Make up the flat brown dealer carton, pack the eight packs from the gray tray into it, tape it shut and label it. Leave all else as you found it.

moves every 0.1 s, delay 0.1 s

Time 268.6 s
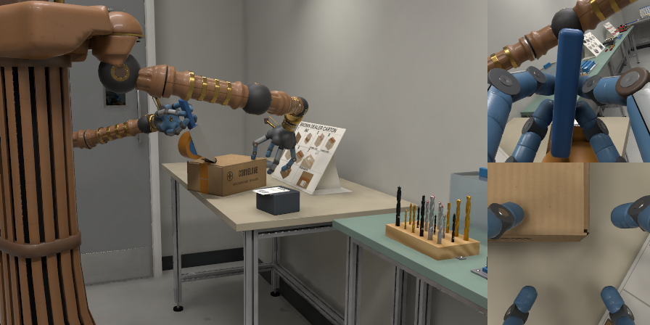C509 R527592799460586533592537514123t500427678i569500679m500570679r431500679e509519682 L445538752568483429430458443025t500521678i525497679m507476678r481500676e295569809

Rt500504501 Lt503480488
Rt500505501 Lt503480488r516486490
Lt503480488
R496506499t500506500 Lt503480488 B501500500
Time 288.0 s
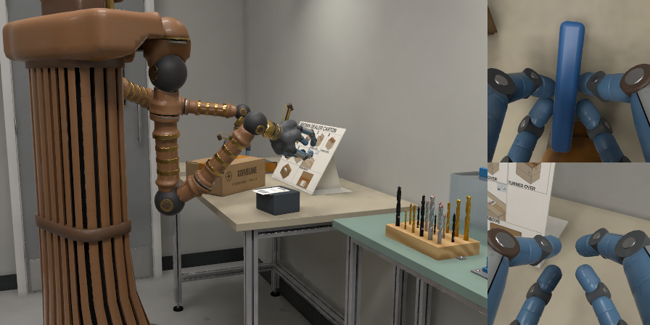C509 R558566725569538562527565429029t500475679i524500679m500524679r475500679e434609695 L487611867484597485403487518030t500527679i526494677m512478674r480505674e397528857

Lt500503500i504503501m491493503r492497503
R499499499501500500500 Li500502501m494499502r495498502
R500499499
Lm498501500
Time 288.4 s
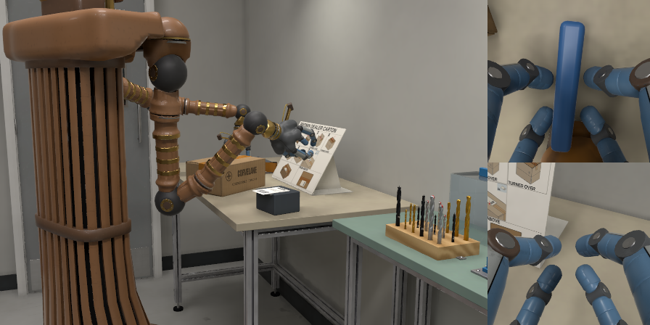C509 R559566725569538562527565430029t500475679i524500679m500524679r475500679e434609695 L487611867484597485403486518049t500534679i534499679m502466678r468501678e397528857

Lm498500500
Lm498500500
L498496500500501500500t500503500i504500500m498497500r496500500
R499505500e496501500 L496477501500505498500t500504500m498495500r495500500
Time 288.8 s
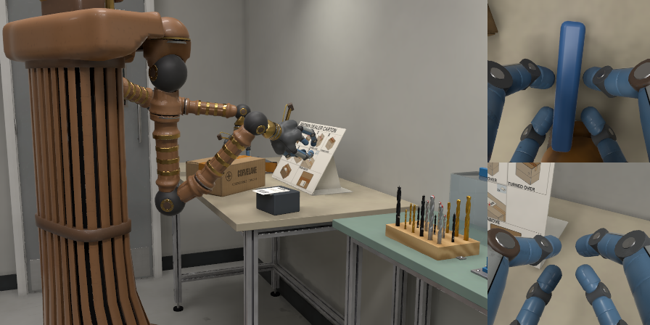C509 R559566725569537562527566430029t500475679i524500679m500524679r475500679e434609695 L487611867484597485403486518049t500534679i533500679m501466679r467500679e397528857

R499512500e490500501 L494457501500510497500t500497500i497500500m499500500r503500500
R498515500e487499502 L490448502500516495500t500490500i489500500m501500500r510500500
R498515499e487499502 L488449503500523494500t500488500i488500500m501500500r511500500
R498515499e489499503 L485452505500528494500t500488500i487500500m500499500r512500500
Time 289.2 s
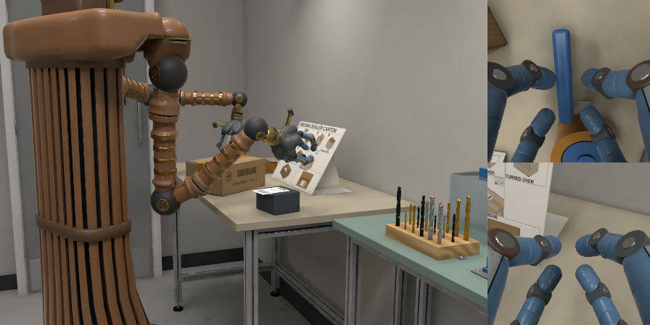C509 R559571725569537562527566430029t500475679i524500679m500524679r475500679e430609696 L484593868487598488407492537046t500530679i530500679m500464679r470500679e391521862

R499514500e490499505 L484453505500532493500t500491500m500501500r509500500
R500512500e493498505 L483454504501533493500t500495498i492500496m500511497r508500497
R499509499 L483454504502533494500t500498500i497500499m500502500r502500500
R499506499 L484458504502531495500t500497500i498500500m500505500r503500500
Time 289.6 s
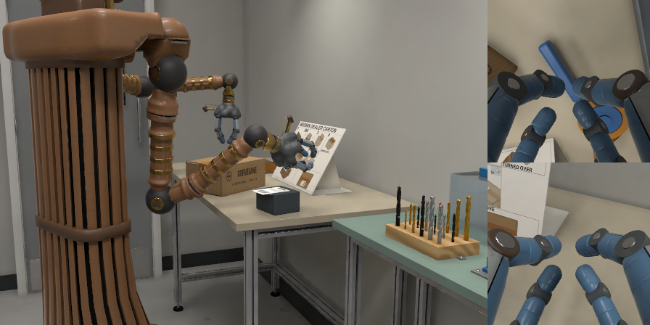C509 R559577725569537562528566430029t500475679i524500679m500524679r475500679e425608698 L478573871494600495435500576031t500519678i518500677m500468678r481500678e379511868

R500504499 L486463503502527496500t500498501m500508501r502500501e483480506
R500502499 L489470503501521497500m500511500e488484504
L493477502501516498500m500512500e493490502
L496488500501508499500t500495498i493500497m500505497r507500497e495494501
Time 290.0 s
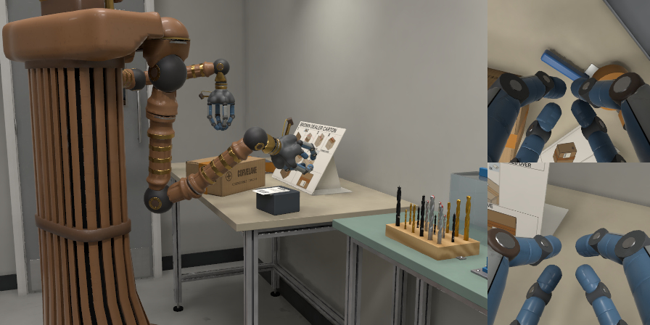C509 R559579725569537562527566430029t500475679i524500679m500524679r475500679e424608699 L472558873499600500468500595021t500517679i517500678m500476679r483500679e370503871

L498497499500502500500t500488494i483500491m500512492r517500491
Lt500501501i501500501m500503501r499500501
Lt500505502
hold
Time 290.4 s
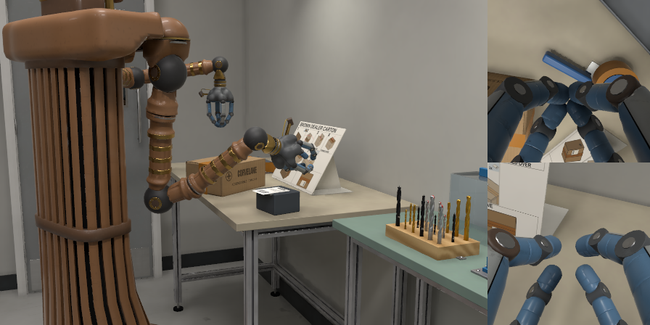C509 R559579725569537562527566430029t500475679i524500679m500524679r475500679e424608699 L472557873500600500473500596011t500514678i512499677m500484677r487500677e369501871

hold
L500499498
R499500498
hold
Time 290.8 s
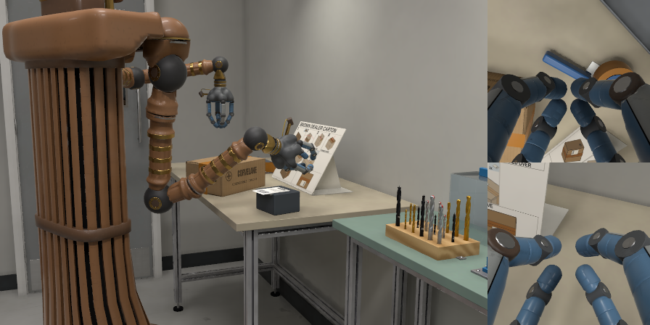C509 R559579725569537562527566430029t500475679i524500679m500524679r475500679e424608699 L472557873500600500473500596014t500517679i516500679m500483679r484500679e369501871

hold
hold
B498502499
B490507494
R499499499 B480515488
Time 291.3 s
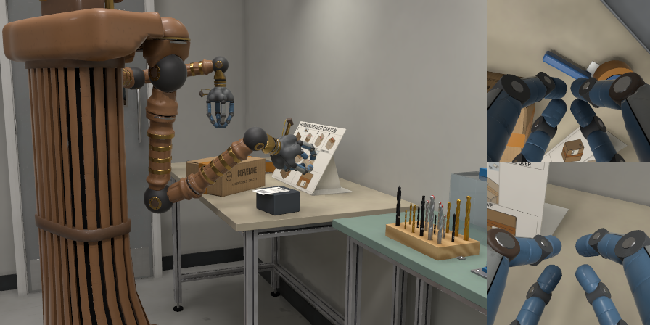C509 R558579725569538562527566430029t500475679i524500679m500524679r475500679e423608699 L472557873500600500473500596014t500517679i516500679m500483679r484500679e369501871

B470523483
B461529479
B455533475
B452536472
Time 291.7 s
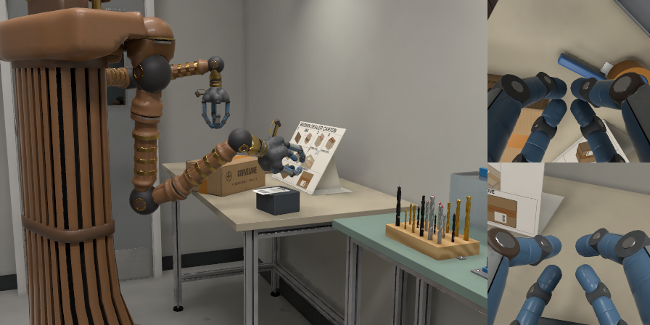C509 R544579712572538558524566428029t500475679i524500679m500524679r475500679e408608694 L465557865499600500477500597014t500517679i516500679m500483679r484500679e361501869

B451538471
B452537472
B456534475
B462529478
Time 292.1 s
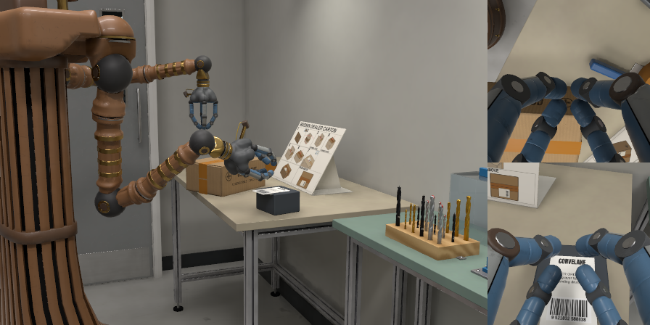C509 R517579693577537552518566427029t500475679i524500679m500524679r475500679e380608686 L451556852500600500486500599014t500517679i516500679m500483679r484500679e349501865

B469523482
B478515487
B489508494
hold
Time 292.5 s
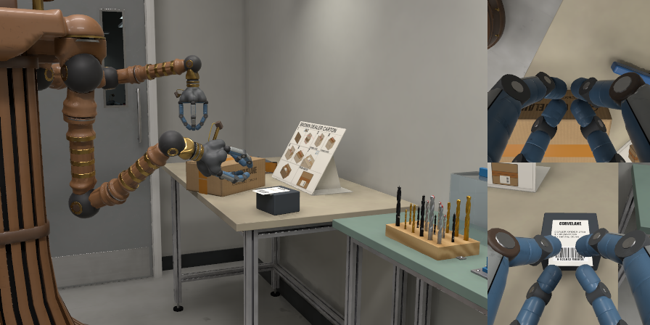C509 R499578683580537547514566426029t500475679i524500679m500524679r475500679e362608683 L442556844500600500491500600014t500517679i516500679m500483679r484500679e341501862

hold
hold
hold
hold
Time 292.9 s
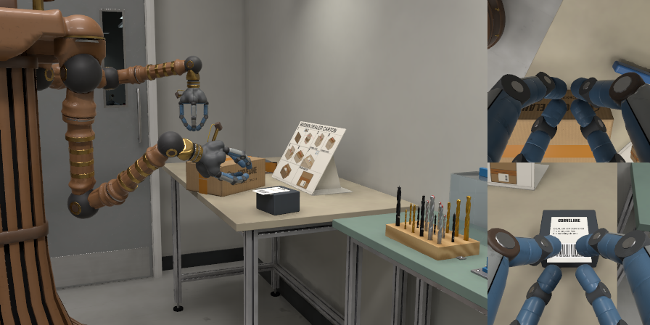C509 R499579682580538547513566426029t500475679i524500679m500524679r475500679e361608683 L443557844499600500492500600014t500517679i516500679m500483679r484500679e341501862

hold
hold
hold
hold
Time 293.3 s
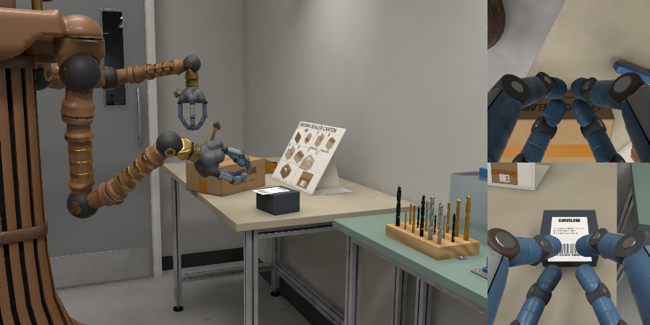C509 R498579682580537547513566426029t500475679i524500679m500524679r475500679e361608683 L442556844500600500492500600014t500517679i516500679m500483679r484500679e340501863

R500503499
R504521501502500496500
R509539503504500493500
R512542505504501493500
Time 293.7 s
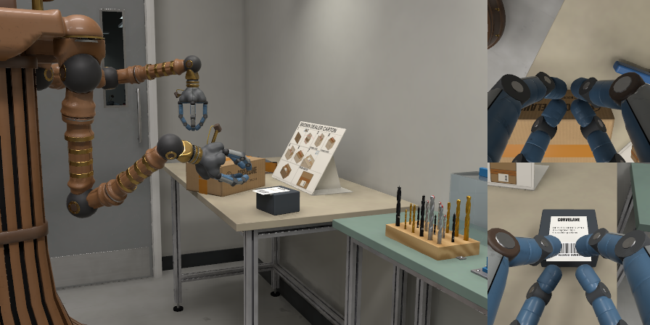C509 R499583682580535548515566426029t500475679i524500679m500524679r475500679e359607685 L442557844500600500492500600014t500517679i516500679m500483679r484500679e340501863

R514535507503501495500
R516525508502500497500e501500503
R516516509t500503500i497500500m500496500r503500500
R516508508t500505500i494500500m500494500r505500500
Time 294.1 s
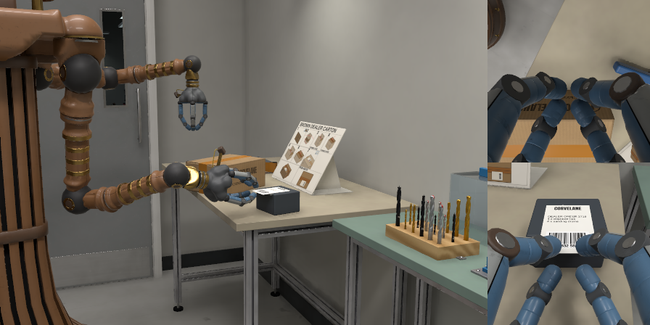C509 R506598686583526549520568430029t500475679i524500679m500524679r475500679e355606690 L442557844500600500492500600014t500517679i516500679m500483679r484500679e340501863

R514503508500501500500t500505500r505500500
R507500504t500505500i494500500m500494500r506500500
R501500501t500505500i494500500m500494500r506500500
Rt500505500i494500500m500494500r506500500
